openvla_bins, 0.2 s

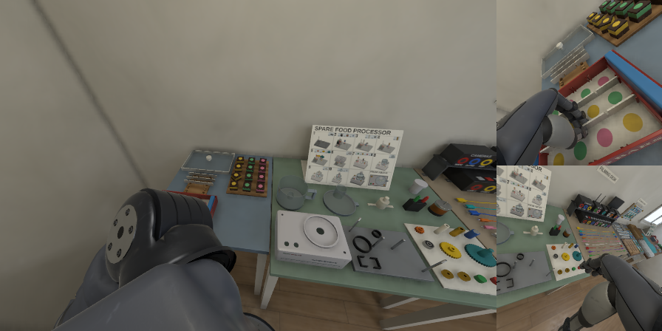R 489 179 262, 0 75 66, 81 -39 44, 96, tips 15 -12 123, 21 106 124, 4 106 125, -13 107 122, -28 104 102. L -295 209 708, 1 73 68, -10 68 -73, 0, tips 15 -40 124, 24 -52 125, 6 -53 125, -10 -43 56, -22 -42 51. Base. Head 54 41. Camera 659, 0 -75 -66

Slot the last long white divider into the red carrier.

128 128 128 128 128 128 255 128 128 128 128 128 128 128 128 128 128 128 128 128 128 128 128 129 129 128 128 128 0 126 138 132 131 122 130 129 123 130 128 128 128 128 128 128 128 128 128 128 128
